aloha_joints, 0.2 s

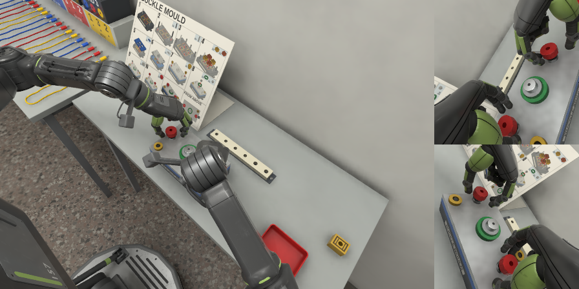R joints 60 33 -58 120 -129 86 -142, 443 -47 91, 0 0 -100, 82 57 0, 42, tips 15 19 124, 24 75 125, 6 77 126, -10 40 67, -22 39 60. L joints 74 47 -72 117 62 -69 34, 470 105 92, 1 1 -100, -81 59 0, 42, tips 14 -17 124, 24 -75 126, 6 -75 125, -10 -40 67, -21 -39 60. Torso joints 322. Base. Camera 219 -259 649, 45 36 -82, 67 -74 4
[1.285, 0.813, -1.264, 2.044, 1.074, -1.200, 0.597, 0.44, 0.014, -0.017, 0.124, 0.024, -0.075, 0.126, 0.006, -0.075, 0.125, -0.010, -0.040, 0.067, -0.021, -0.039, 0.060, 1.050, 0.573, -1.009, 2.096, -2.257, 1.493, -2.480, 0.44, 0.015, 0.019, 0.124, 0.024, 0.075, 0.125, 0.006, 0.077, 0.126, -0.010, 0.040, 0.067, -0.022, 0.039, 0.060, 0.322, 0.000, 0.000, 0.000]

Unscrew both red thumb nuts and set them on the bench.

[1.277, 0.844, -1.257, 2.044, 1.091, -1.184, 0.570, 0.41, 0.015, -0.019, 0.124, 0.024, -0.075, 0.126, 0.006, -0.075, 0.124, -0.010, -0.040, 0.066, -0.021, -0.039, 0.060, 1.057, 0.573, -1.008, 2.053, -2.244, 1.471, -2.513, 0.42, 0.015, 0.019, 0.124, 0.024, 0.075, 0.125, 0.007, 0.074, 0.125, -0.010, 0.041, 0.066, -0.021, 0.039, 0.060, 0.322, 0.000, 0.000, -0.001]
